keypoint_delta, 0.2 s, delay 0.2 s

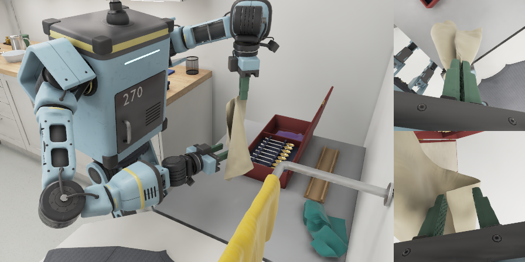R 79 557 826, 76 9 65, -65 1 76, 37. L 127 351 804, 0 100 1, 12 1 -99, 2. Base. Camera 750, -1 50 86, 100 2 0

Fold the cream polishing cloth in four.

R495501509508498485514498490 L500500500500500505501500496 B500500500
